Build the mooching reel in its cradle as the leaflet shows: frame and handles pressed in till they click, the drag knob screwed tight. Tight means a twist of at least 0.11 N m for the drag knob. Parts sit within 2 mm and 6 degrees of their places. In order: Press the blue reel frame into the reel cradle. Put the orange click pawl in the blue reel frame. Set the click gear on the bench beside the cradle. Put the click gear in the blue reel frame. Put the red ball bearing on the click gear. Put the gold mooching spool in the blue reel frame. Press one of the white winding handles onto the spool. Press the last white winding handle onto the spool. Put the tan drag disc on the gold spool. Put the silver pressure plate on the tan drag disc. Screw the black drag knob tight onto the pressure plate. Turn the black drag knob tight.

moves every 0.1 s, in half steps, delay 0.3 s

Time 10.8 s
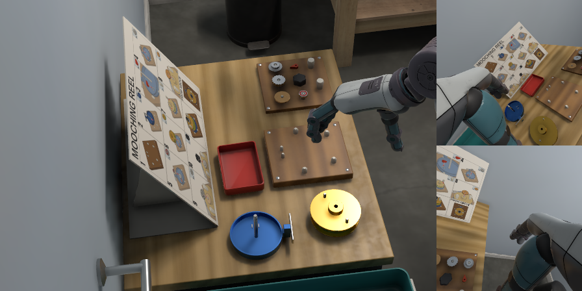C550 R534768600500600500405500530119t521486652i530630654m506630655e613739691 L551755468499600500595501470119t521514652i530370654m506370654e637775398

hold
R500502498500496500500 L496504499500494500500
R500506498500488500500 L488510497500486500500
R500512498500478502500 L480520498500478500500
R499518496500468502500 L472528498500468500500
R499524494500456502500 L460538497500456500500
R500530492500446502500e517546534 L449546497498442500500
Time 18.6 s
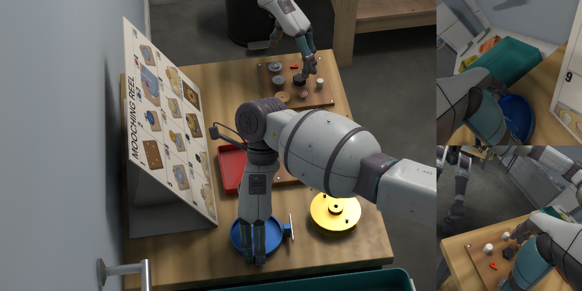C550 R530812584496600492559496419119t521486652i530630654m506630655e600736671 L502822462500600500505500600108t522506653i530379655m506378654e594751421

Ri493500499m502438446
Rm502463453
Rm501488474
Rm501497491
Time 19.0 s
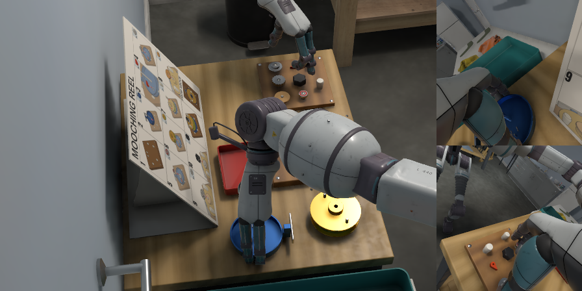C550 R530812584496600492558496419097t521486652i524629653m506578636e600736671 L502822463499600500505500600108t522506653i530379655m506378654e594751421

Rm501499493
hold
Lt500482502i500510502m500506500
Lt501468502i499519502m500511500
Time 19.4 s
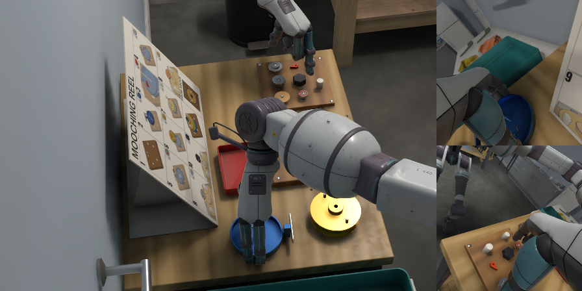C550 R530812584496600492558496419085t521486652i521629653m508555597e600736671 L502822463500600500505500600108t522506653i530379655m506378654e594751421

Lt501462501i499523502m500513500
hold
Li499524501m500514500
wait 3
R500500500500502500500t500502501i500492502 L500490500
R500500498500504500500t500505501i500488502e502508509 L500480500500502500500
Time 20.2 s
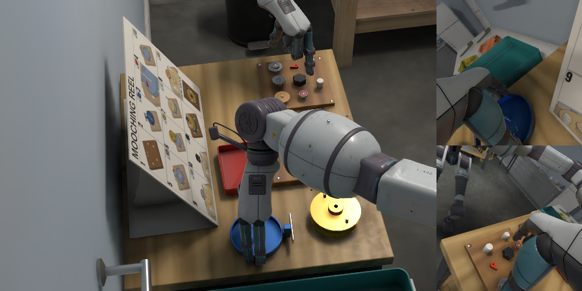C550 R530812584496600492559496419085t521486652i521629653m509555593e600736671 L502822462500600500505500600104t522504654i530381655m505379654e594751421

R500500498500504500500t500508501i500486501e500512508 L500468500
Rt500510501i500489500 L501460504500506500500
Rt500511501i500490500 L507454514500522500500
R500498500i500490499 L515456524500540500500
Ri500489493 L522470531500556500500
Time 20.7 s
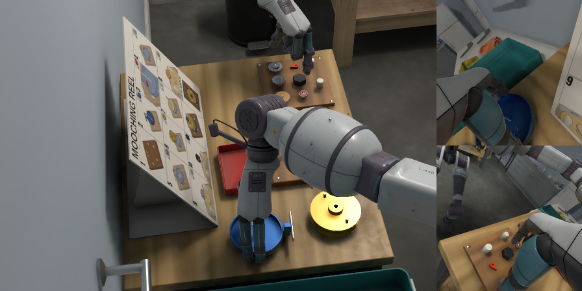C550 R530812584496600492557496418075t522490653i522617655m509555593e600737672 L502818462499600500506500600104t522504654i530381655m505379654e595751421

Rt499502498i501490487 L525484536500566500500
Rt500506499i503491484 L526494540500570500500
Rt500509500i503492488 L526500540502570500500
Rt500509498i501496494 L526500540502570500500
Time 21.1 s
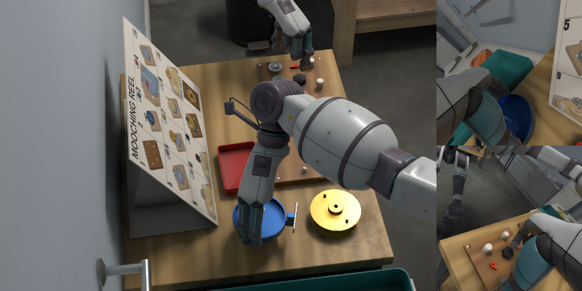C550 R530812584496600492557496418056t522502654i522602652m509555593e600737672 L504810467500600500532500595104t522504654i530381655m505379654e600751417

Rt501509492i501497498 L527500538502572500500
Rt502511484 L526498540502572500500
Rt502511482i500498500 L526500540502570500500
Rt501509489i499500500 L526498540502570500500
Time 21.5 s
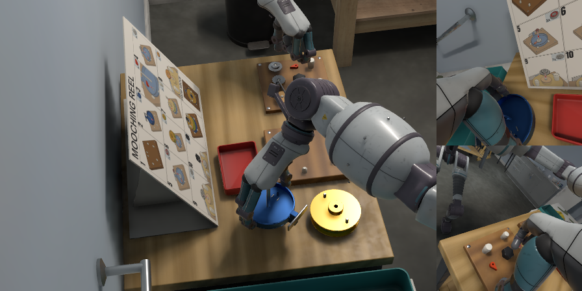C550 R529812584496600492557496418042t521510653i525591635m509555593e600738672 L510810475500600499574501567104t522504654i530381655m505379654e610759409

Rt499503503i500494499m500499499 L526500540502572498500
Rt500497502i500499500m500499500 L526500540504572499500
Rt500501497 L526500540504572501500
Rm500500501 L527500538502570500500
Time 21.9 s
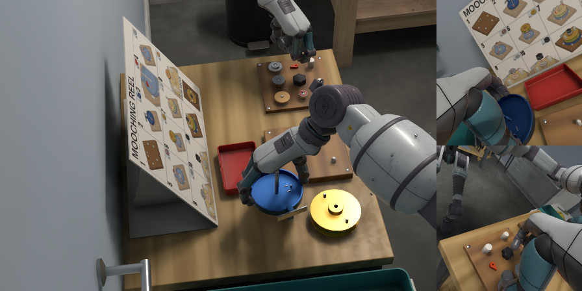C550 R530812584496600492557496418027t524525635i525589635m509555593e600737672 L515810484499600499598501522104t522504654i530381655m505379654e619769404

Rt501503496i500501500 L525498538502570498500
Ri500501500 L524498540502572498500
Rt500501500 L526500542502572498500
L526500542502570498500
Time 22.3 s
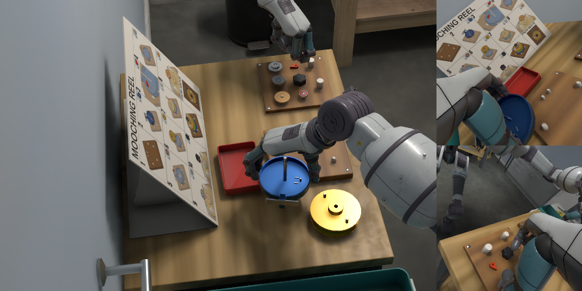C550 R530812584496600492557496418025t524526634i525588635m509554593e600737672 L521810492499600499596501471104t522504654i530381655m505379654e625776402

L526500542502570498500
L529502545502572498500
L531504548503570497500
L529504547501560496500e459458518
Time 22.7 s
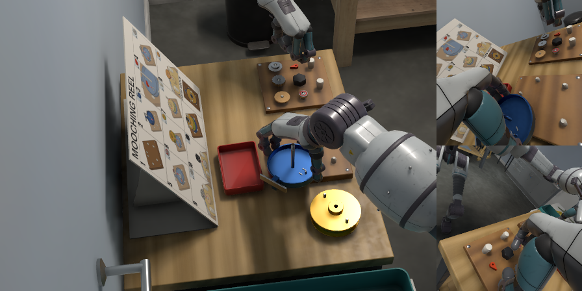C550 R530812584496600492557496418023t524527633i525589635m509554593e600737672 L526810501498600499569500427104t522504654i530381655m505379654e623775402

L526506542500550498500
L521508533500538498500t500463500i500523502m501513500
L517504526500528498500
L512504519500520498500
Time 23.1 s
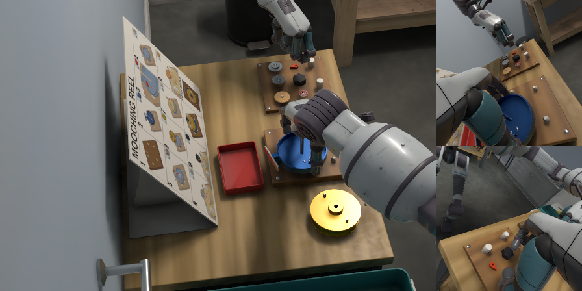C550 R530812584495600492557496418023t524528633i525589635m509554593e600737672 L533810510498600500526500404104t522504654i530381655m505379654e617766405

L509502514500514498500
L505502507
hold
hold
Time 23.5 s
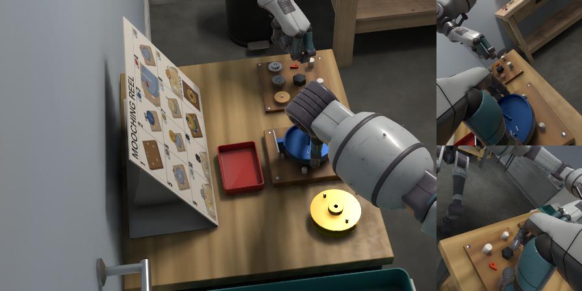C550 R530812584496600492557496418023t524528633i525589635m509554593e600738672 L536812516499600500504500400104t521504654i530380655m506379654e611761408

hold
L500504498
L501512496
L501516496
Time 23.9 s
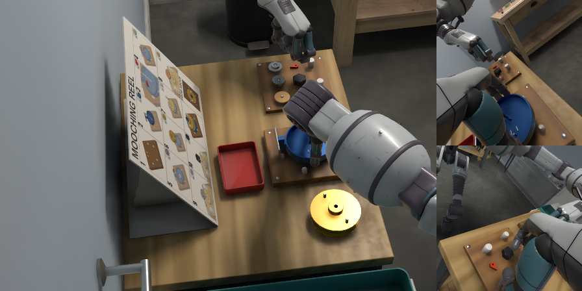C550 R530812584496600492557496418023t524528633i525589635m509554593e600738672 L537812517499600500501500400104t521504653i530380655m506379654e610760409

L500516498
L500514500
L500512500
L500512500
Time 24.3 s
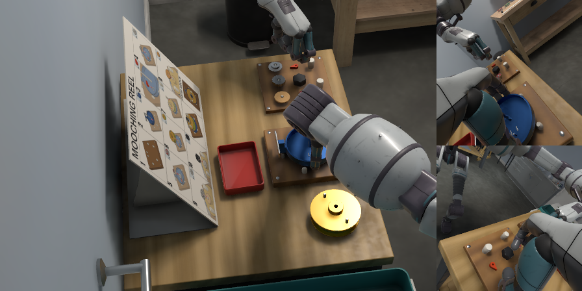C550 R530812584496600492557496418023t524528633i525589635m509554593e600738672 L537815516499600500501500400104t521504653i530380655m506379654e611761409

L500514500
L500518500
L500524500
L500526500t502463501i498523502
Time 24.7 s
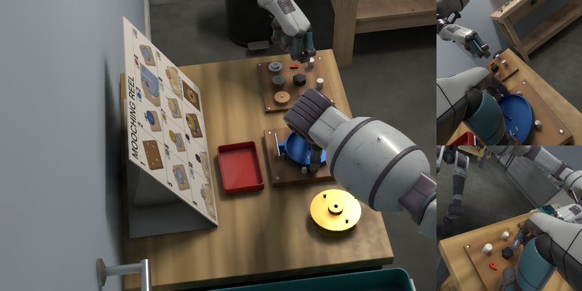C550 R530811584495600492557496418023t524528633i525589635m509554593e600738672 L537817516499600500501500400104t521504653i530381655m506379654e611762409

L498530498
hold
hold
L498520498
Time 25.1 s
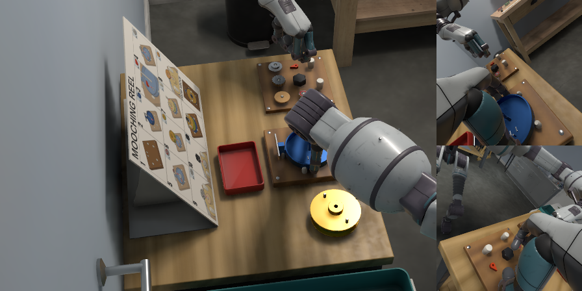C550 R530811584495600492557496418023t524528633i525589635m509554593e600738672 L537817516498600500501500400104t520505653i530381655m505379654e611762409

L498512498
L498506500
L500502500
L500500500
hold
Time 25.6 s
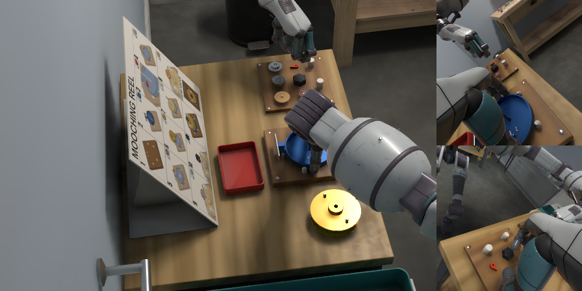C550 R530811584495600492557496418023t524528633i525589635m509554593e600738672 L537817516499600500501500400104t520505653i529381655m505379654e611762409

hold
R512516509t500504500i500497500e504518519 L500502500t501481502i500511501m500506500
R521532515t500505500i500495500e509538537 Lt501500500i500501500m500501500e500504498
R517542514e505554536 Lt500501500i500499500m500499500
R507540506i501495500e499556524
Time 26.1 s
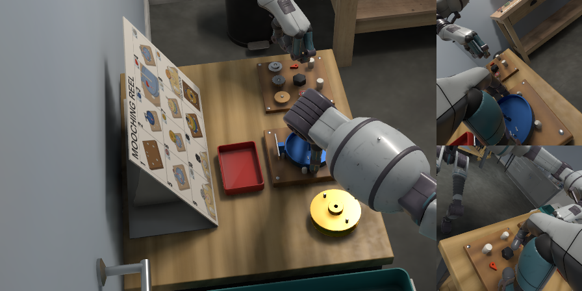C550 R530812584496600492557496418023t524528633i525589635m509554593e600738672 L537817516499600500501500400104t521504653i529381655m505379654e611762409

R500538500t500501500i501495500e497556516 Lt500500501i500499500m500499500
R500534500t500501500i501495500e496550511 Lm500499500
R500526500t500503500i500495500e498534508 Lt500503499i500500501m500495500
R500514500t500504500i500495500e499518504 Lt501507498i500492499m500491500
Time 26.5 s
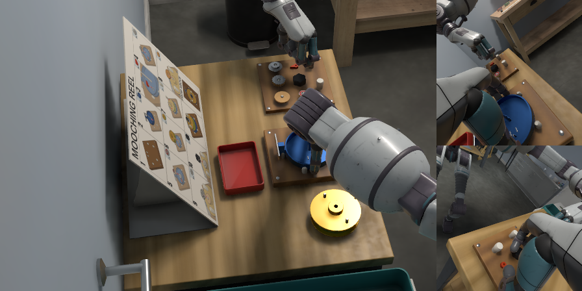C550 R533819586495600492557496418016t524532633i526583635m509554593e601747679 L537817517499600500501500400109t520507653i530379655m505378654e611762409

Rt500504500i500495500 Lt501508498i500493499m501493500
Rt500503500i501495500 Lt501504499m501497500
Rt500503500i501495500
Rt500503500i501495500
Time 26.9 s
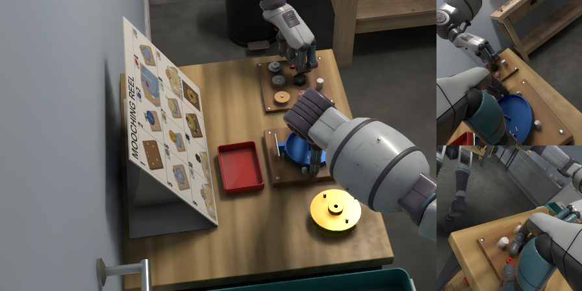C550 R533824586496600492557496418010t524535634i526577635m509554593e600755680 L537817516499600500501500400116t520510653i530375655m505372654e611763409

Rt500504499i500495500 Lm500501500
Rt500505499i500495500
Rt500505500i500496500
Rt500501499i500499499
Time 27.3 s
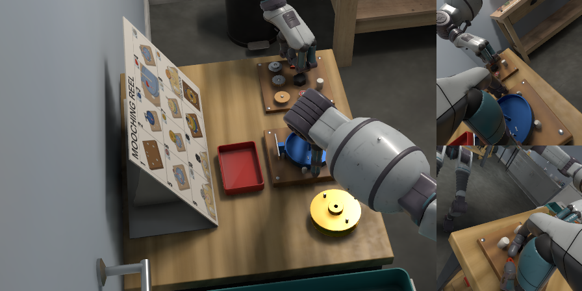C550 R533824586496600492557496418003t524539634i527570635m509554593e600755680 L537817516499600500501500400119t521514652i530371654m506369654e611762409

Rt501503498i501497497m500500498
Rt501505497i501495496m500499496
hold
Rt501506498i501494498m500500496
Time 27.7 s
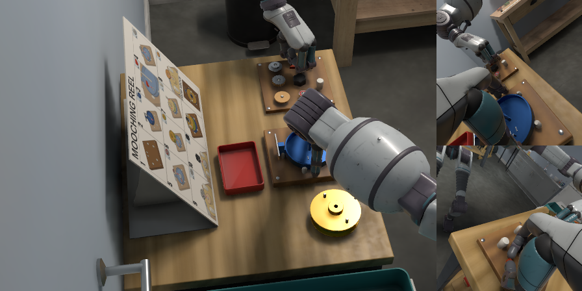C550 R533824586495600492557496418000t524541634i527568636m509554593e600755680 L537817516499600500501500400119t521514652i530371654m506370654e611762409

Rm500500496
Ri501494497m500500496
R500494500m500500496 L500492500
R500486500 L502480500
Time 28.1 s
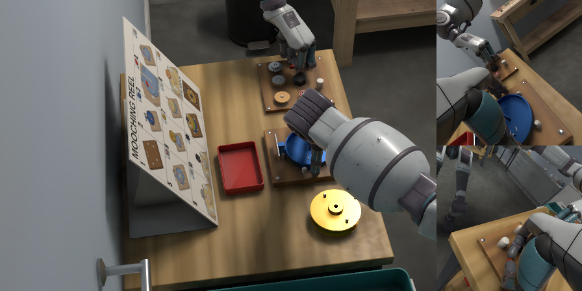C550 R533824586496600492557496418000t524541633i527568635m509553589e600755680 L537817516499600500501500400119t521514652i530371654m506370654e611762409

R500474498500502500500t501507497m500500496 L504464501
R500464498e504476499 L504452499
R501454486500514500500m500501497e507470504 L507434497500498500500
R501446465500530500500e510480510 L508418493500494500500
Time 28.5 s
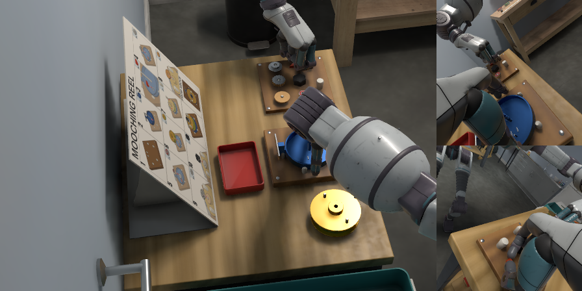C550 R533823586496600492557496418000t524541634i527568636m509554584e600754680 L537815516499600500501500400119t521514652i530371654m506370654e611762409

R502454445500548500500 L513424470500476498500
R503464431500562502500m500501498 L515442442503456495500
R504476423500570502500 L518470418506442493500
R503476419498570502500e520414484 L515486409504436493500
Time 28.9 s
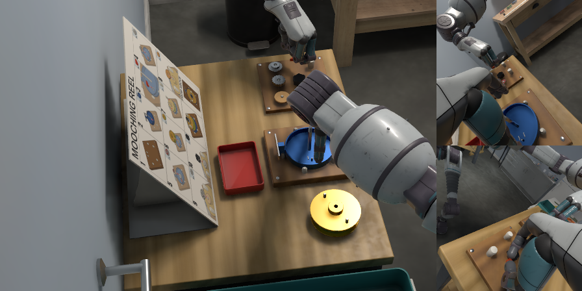C550 R533814583495600493547496412000t524541634i527568636m509555580e601750681 L538802516499600500503500400119t521514652i530371654m506370654e612761408

R502478423498568502500e522388464 L513500409504436493500
R501480427498568502500e524368438 L513510411504440493500
R503482429498564502500e528354410 L511516419503448495500
R504482435499558504500e531358392 L511518431501458494500
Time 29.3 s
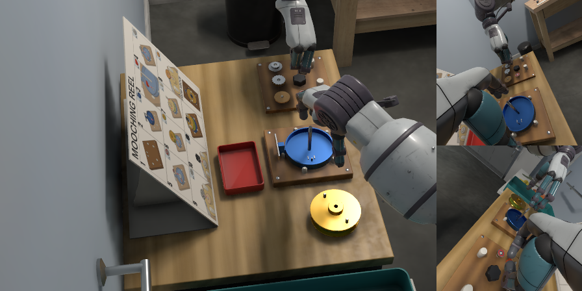C550 R533808568492600497502497400000t524541634i527568636m509556578e605737679 L542794501503600503540502408119t521514652i530371654m506370654e626776401

R502482441499554504500e536368379 L508516442501464496500
R501486449500548502500e529404394 L507512459500474498500
R501490457500542502500e514450427 L504510472498484498500
R498490463500536502500e501480455 L502506482498488498500
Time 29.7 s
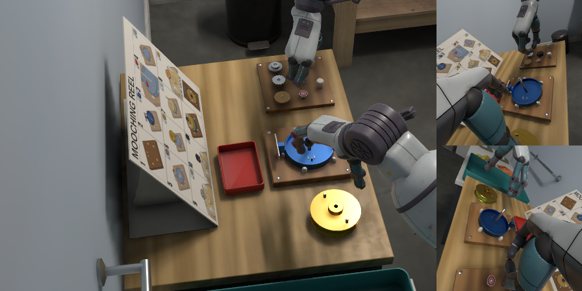C550 R533804553492600500458496409000t524541634i527568636m509556578e609709662 L544796484505599509572502430119t521514652i530371654m506370654e639794399

R498490463500536502500e496490460 L501504486498488500500
R501486449502544502500e491490447 L501504484500490500500
R502484433502554502500e485494429 L502506480500490498500
R503484411502556502500e469512416 L502504482500492498500
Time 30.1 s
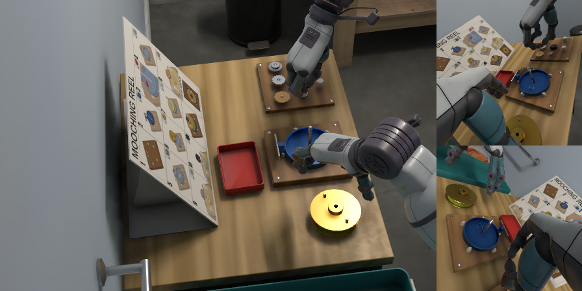C550 R534801543492600502432496427000t524541634i527568636m509556578e612697646 L545798477506599510581501442119t521514652i530371654m506370654e644800399

R504490386502554502500e446544407 L502504492500496500500
R506508378502544502500e430576407
R508534387502528502500e425598419
R509556422502514502500e431608450
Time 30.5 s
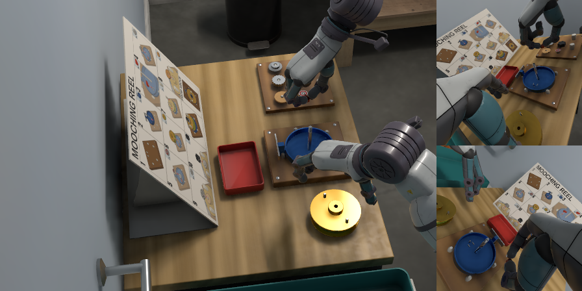C550 R534798530493600505411496455000t524541634i527568636m509556578e608697634 L546799474506599511585500448119t521514652i530371654m506370654e646802399

R505568466e440608491
R500568498e451602518 L500498502
R498556508e463588521
R499538504e474568515
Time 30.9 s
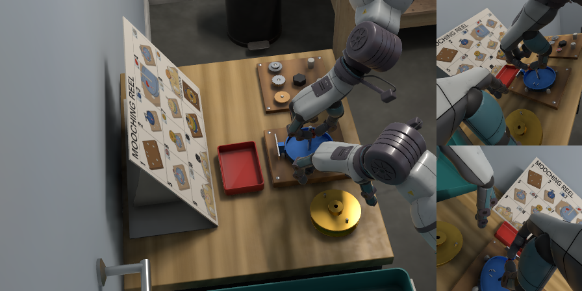C550 R536803508494600507403496476000t524541634i527568636m509556578e594716618 L546800474506599510586501448119t521514652i530371654m506370654e646802399

R502528502500500500500e483550513
R502518500e490532510
hold
hold
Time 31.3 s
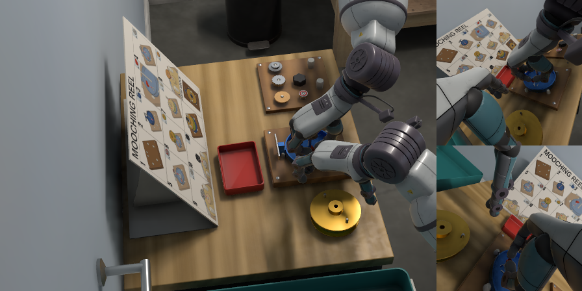C550 R535815508493600507403495477000t524541634i527568636m509556578e586734622 L546799474506599510585501448119t521514652i530371654m506370654e646802399

hold
hold
hold
hold
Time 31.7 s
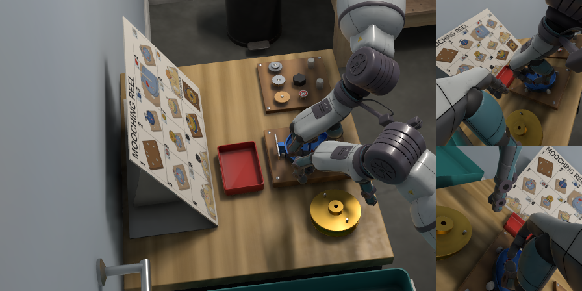C550 R536817508493600507403495477000t524541634i527568636m509556578e585738623 L546799474506599511585501448119t521514652i530371654m506370654e646802399

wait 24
R498502500500504500500e497510497
R497504497500508500500e493522494
R498508498500508500500e493524494
R500512498e494522499
R500512500e494520499
R500510500e495518503
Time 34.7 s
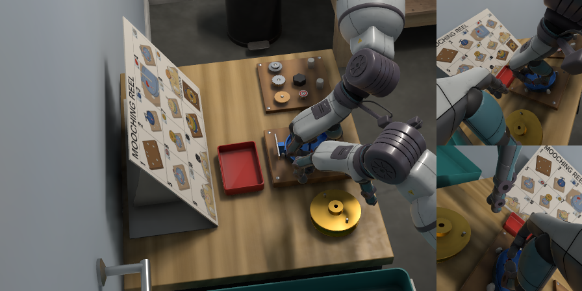C550 R535817508494600507402495480000t524541634i527568636m509556578e584740622 L546799474506599510585501448119t521514652i530371654m506370654e647802399

R500508500
hold
hold
Rt503506497i501496498
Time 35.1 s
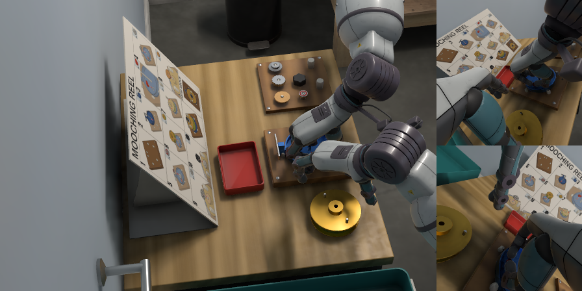C550 R535820508494600507402495481000t524541634i527568636m509556578e583744622 L546799474506599510585501448119t521514652i530371654m506370654e646802399

hold
Rt501504498i500498499m500500502
Ri500497499m500500503
hold
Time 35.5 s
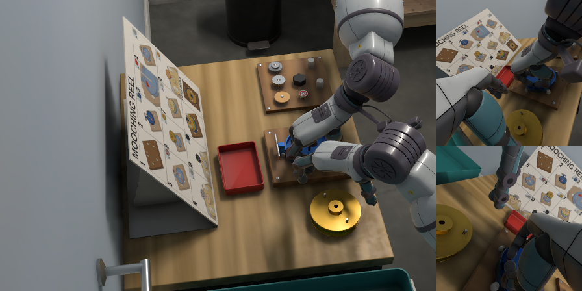C550 R535820508494600507402495481000t524541634i528568636m509556578e583745622 L546799474506599511585501448119t521514652i530371654m506370654e646802399

Rt501505498
Ri501496498m500500499
hold
Rt500502499i500498499e497512503
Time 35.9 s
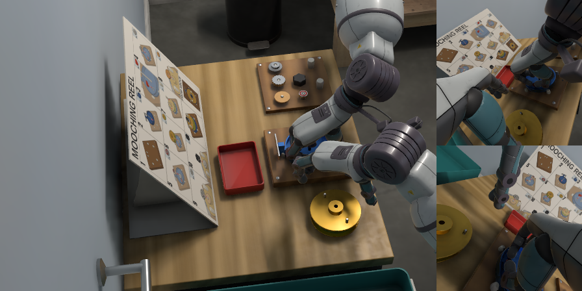C550 R535820508494600507402495481000t524541633i527568636m509555581e583745622 L546799474506599511585501448119t521514652i530371654m506370654e646802399

Rt500499500i499500500m500500501e495520503
R498504500i500501500
Rt500499500
R500492498t500498500i500502500e495516505
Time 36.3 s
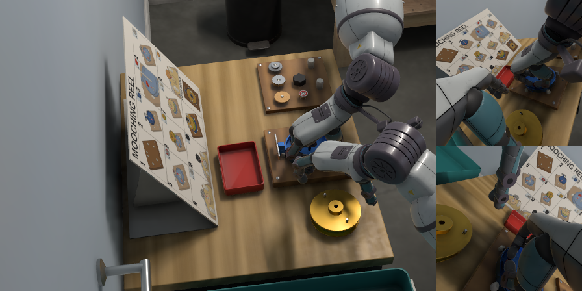C550 R535820508494600507402495481000t524541633i527568636m509555580e582746623 L546799474506599511585501448119t521514652i530371654m506370654e646802399

R500480498t500497500i499504501e494532509
R498462498t500495500i499508500m500499503e493538505
R499448496t500493500i499511499m500499507
R501428494t500491500i499512499m500499509
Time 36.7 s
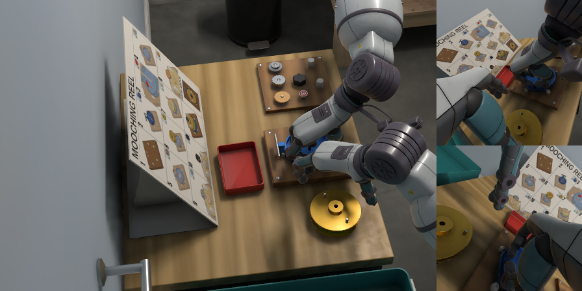C550 R535819508494600507402495481002t524539633i527569636m509555581e582749623 L546799474506599511585501448119t521514652i530371654m506370654e646802399

R503416497500498500500t500490500i499512500m500500507e512444501
R495426532498492498500t499490503i498511500m500500504e516446540
R487452581497484497500t497490509i498511503m500500502e514488595
R478486620495478495500t497492509i498508504e515534640
